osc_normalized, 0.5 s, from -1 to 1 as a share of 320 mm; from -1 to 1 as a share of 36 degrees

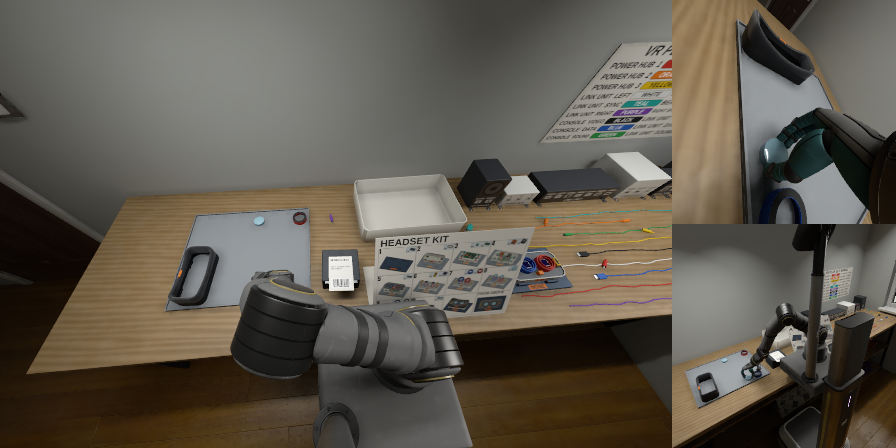R 289 355 807, 0 0 -100, 70 72 0, 33, tips 13 15 105, 18 61 106, 3 61 105. Base. Head -5 55. Camera 11 154 1543, 57 -5 -82, -9 -100 0

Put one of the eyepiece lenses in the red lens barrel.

[0.008, -0.008, 0.387, 0.000, 0.000, 0.000, 0.54, 0.000, 0.000, 0.000, 0.000, 0.000, 0.000, 0.000, 0.000, 0.000, 0.000, 0.000, 0.000, 0.000, 0.000]
